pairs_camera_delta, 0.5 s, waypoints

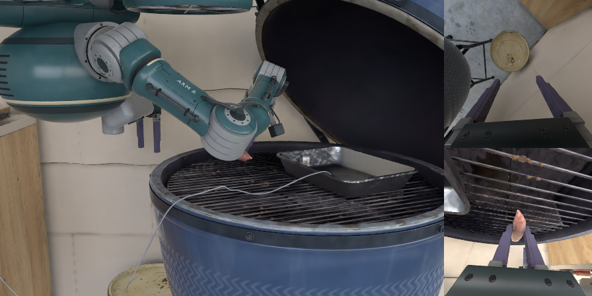R 37 9 1110, -27 68 68, -88 10 -45, 24. L -231 -5 1448, 0 98 22, -67 -16 72, 80. Camera 1142, 0 -98 -22

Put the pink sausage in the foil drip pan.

R: position x=+0 y=-18 z=-4 rotation rx=+0.1 ry=-0.1 rz=+0.4 grip=-2 | L: position x=+0 y=+0 z=+0
